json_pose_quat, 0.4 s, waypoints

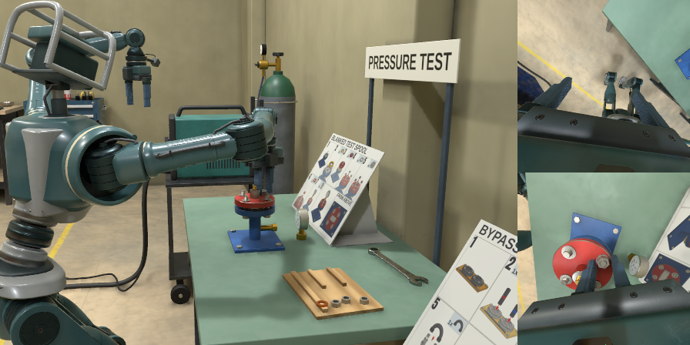R 524 -206 148, 0 1 -100, 100 -3 0, 27. L 391 284 378, 0 0 -100, 0 -100 0, 110. Base. Camera -412 -1280 499, 64 74 -21, 76 -65 0
{"right": {"position": [0.524, -0.206, 0.148], "rotation": [0.002, -0.718, -0.696, -0.004], "gripper": 0.027}, "left": {"position": [0.391, 0.284, 0.378], "rotation": [0.000, 1.000, 0.000, 0.000], "gripper": 0.110}, "base": [0.000, 0.000, 0.000]}

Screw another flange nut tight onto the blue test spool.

{"right": {"position": [0.521, -0.215, 0.182], "rotation": [0.002, -0.703, -0.711, -0.003], "gripper": 0.030}}
